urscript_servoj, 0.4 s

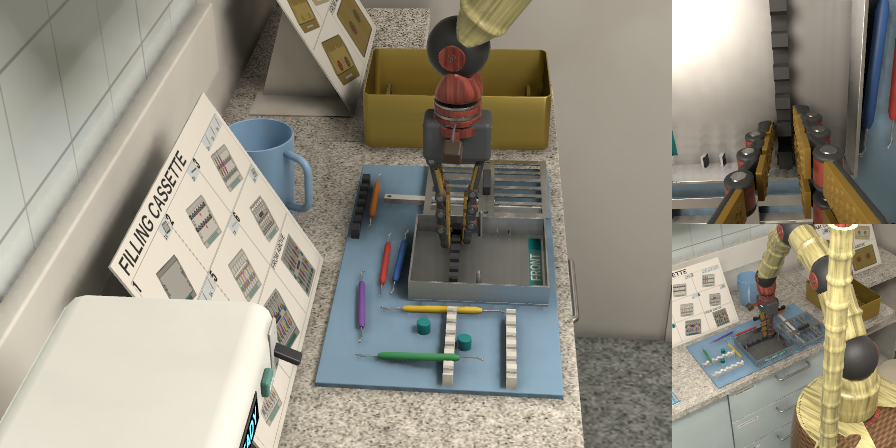R joints 25 41 27 76 0 36 80, 618 -272 39, -1 0 -100, 97 -26 -1, 16. Torso joints 387. Camera 934 1060 884, -9 -85 -52, -99 13 -4
servoj([0.4350, 0.7140, 0.4730, 1.3339, 0.0046, 0.6226, 1.3951])
rq_move(223)
set_torso([0.387])

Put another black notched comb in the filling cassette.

servoj([0.4332, 0.6786, 0.4598, 1.3447, -0.0029, 0.6572, 1.4029])
